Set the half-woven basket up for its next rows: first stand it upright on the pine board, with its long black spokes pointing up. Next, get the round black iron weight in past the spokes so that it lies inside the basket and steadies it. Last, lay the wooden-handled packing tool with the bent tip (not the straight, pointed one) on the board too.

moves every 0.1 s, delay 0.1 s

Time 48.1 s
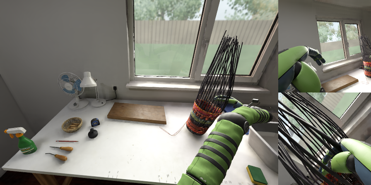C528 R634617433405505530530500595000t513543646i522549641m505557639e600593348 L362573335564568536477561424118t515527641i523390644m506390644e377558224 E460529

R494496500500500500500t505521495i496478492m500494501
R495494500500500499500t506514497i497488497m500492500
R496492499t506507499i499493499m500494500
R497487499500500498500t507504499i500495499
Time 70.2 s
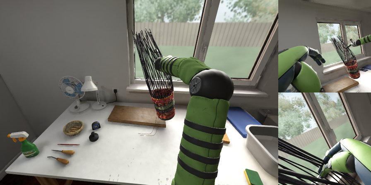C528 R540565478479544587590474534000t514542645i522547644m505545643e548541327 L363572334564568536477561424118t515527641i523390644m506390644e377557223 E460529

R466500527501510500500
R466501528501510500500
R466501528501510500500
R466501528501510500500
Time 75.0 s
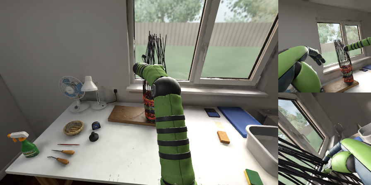C528 R537579487519537591598492483000t514543645i522547644m505545643e526556349 L363572334564568536477561424118t515527641i523390644m506390644e378557223 E460529

R474495514496488492500
R475494514496488492500
R475494515496489493500
R476494515496489493500
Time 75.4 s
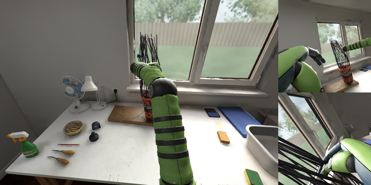C528 R528577492510540591598482497000t513543645i522547644m505545643e524558351 L363572334564568536477561424118t515527641i523390644m506390644e378557223 E460529

R477494514496490493500
R481492512497492495500
R485491510499495496500
R489490510500497498500
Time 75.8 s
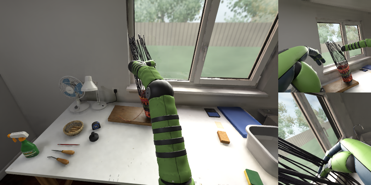C528 R520576498503544590597476508000t513542645i522547643m505545643e522561354 L363572334564568536477561424118t515527641i523390644m506390644e378557223 E460529

R492489510
R494490511
R496492511
R497496510
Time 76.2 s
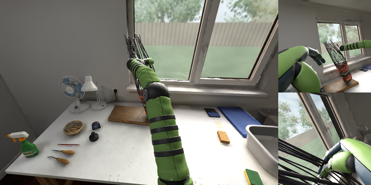C528 R517574502502544590596474510000t513542645i522547643m505545643e519566358 L363572334564568536477561424118t515527641i523390644m506390644e378557223 E460529

R499500509
R502504506
R505505503
R507506498
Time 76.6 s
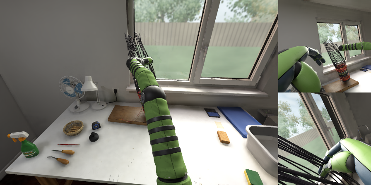C528 R516574505502544590596474510000t513542645i522547643m505545643e518570361 L363572334564568536477561424118t515527641i523390644m506390644e378557223 E460529

R509505495500501500500
R512504491501503501500
R514503489502505503500
R516502486503508504500e499494495
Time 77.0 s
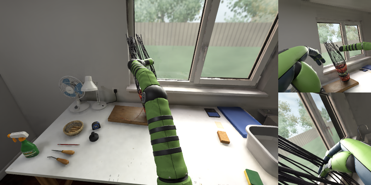C528 R520577504503543590596475508000t513542645i522547643m505545643e520568359 L363572334564568536477561424118t515527641i523390644m506390644e378557223 E460529

R518501485503509505500e498495495
R519501484503510505500e498496496
R520501485503510505500e500497497
R520501485503510506500e501497498
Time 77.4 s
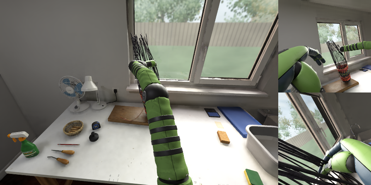C528 R526577500510540591598480498000t513543645i522547643m505545643e520565357 L363572334564568536477561424118t515527641i523390644m506390644e378557223 E460529

R520501485503511506500e501498499
R520502485503511506500
R520502485503511505500
R520502486503510505500
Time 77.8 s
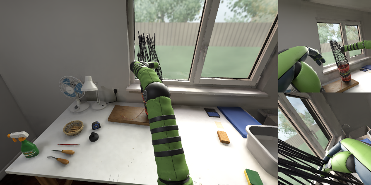C528 R533578496519538591598488485000t513543645i522547643m505545643e521564356 L363572334564568536477561424118t515527641i523390644m506390644e378557223 E460529

R520502485503510505500
R520501485504510506500
R519501485504510506500
R518500487503509505500
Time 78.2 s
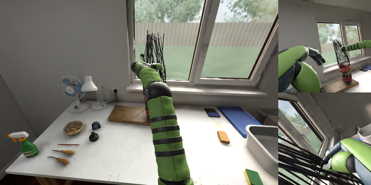C528 R540579491527535590596495473000t513543645i522547643m505545643e523563355 L363573334564568536477561424118t515527641i523390644m506390644e378557223 E460529

R515501489502508504500
R510500493
R505499495501503501500
hold
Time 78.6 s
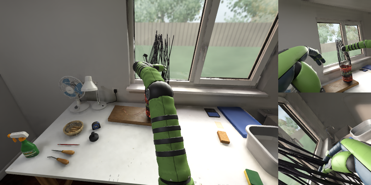C528 R545580488533535588594500465000t513543645i522547643m505545643e523563355 L363573334564568536477561424118t515527641i523390644m506390644e378557223 E460529

hold
hold
hold
hold
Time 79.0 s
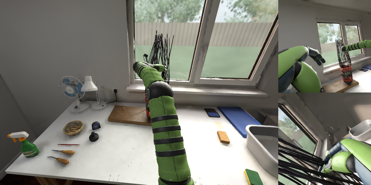C528 R545580488533534588594500465000t513543645i522547643m505545643e523563355 L363573334564568536477561424118t515527641i523390644m506390644e378557223 E460529

R501499499500496500500t500519496i498488494m500493497
R502500498500492500500t500506499i499496498m500498499
R503501497500488500500t500499500i500501500m500501500
R503500497500486500500i499501500
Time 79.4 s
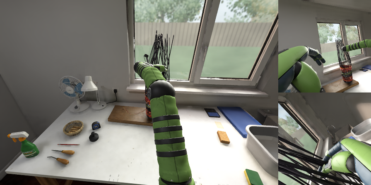C528 R545580488527534590596500471000t514541645i523549644m505545643e526559352 L363573334564568536477561424118t515527641i523390644m506390644e378557223 E460529

R503500497500485500500t499499501i499501500m500502500
R503500498500485500500t499498500i499501499m500503500
R503499498500487500500t499493501i500504499m500506500
R503498498500489501500t500485501i500510499m501511500
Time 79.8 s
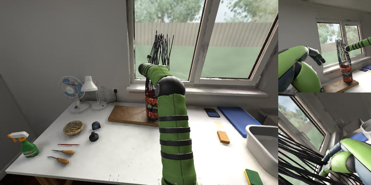C528 R545580489512534593599499488000t514539646i522552644m505548643e532553347 L363573334564568536477561424118t515527641i523390644m506390644e378557223 E460529

R502494497500492501500t500483501i500512500m501513500
R503489495500495500500i500508501
R503485494500496500500i500501501m501507501
R504482493500496500500t501498500m500503501
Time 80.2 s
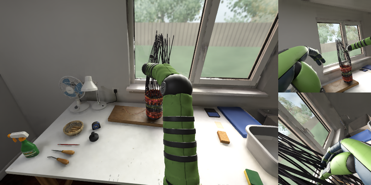C528 R546578488504534594600500495024t514523647i523562644m506561643e536550343 L363573334564568536477561424118t515527641i523390644m506390644e378557223 E460529

R504482493500496500500
R504482492500496500500m500499500
R505482491500496500500
R505482490500496500500
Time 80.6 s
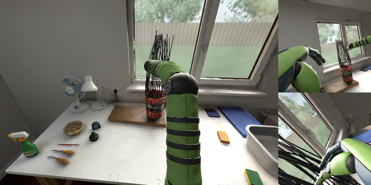C528 R547572486500534594600500500024t515522647i523561644m506562644e539548340 L363573334564568536477561424118t515527641i523390644m506390644e378557223 E460529

R507482487500496500500
R507482486500496500500m500499500
R508481484500495500500
R508482484500495500500
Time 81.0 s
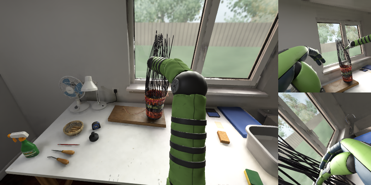C528 R548566482495534594600500505024t515522647i523561644m506561644e543544334 L363573334564568536477561424118t515527641i523390644m506390644e378557223 E460529

R508483485500496500500
R506487488500497500500
R504492492
hold
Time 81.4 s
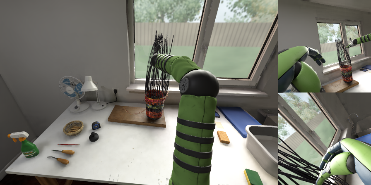C528 R550562478492534594600500509024t515522647i523561644m506561644e547542329 L363573334564568536477561424118t515527641i523390644m506390644e377557224 E460529

hold
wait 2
R501498498
R500498494500498500500
R499499486499496500500
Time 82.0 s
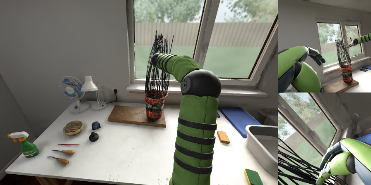C528 R551562477491534593600500510024t515522647i523561644m506561644e547542329 L363573334564568536477561424118t515527641i523390644m506390644e377557223 E460529

R498499474498493500500
R497499461496490499500
R496499452495487499500
R495500448494485498500
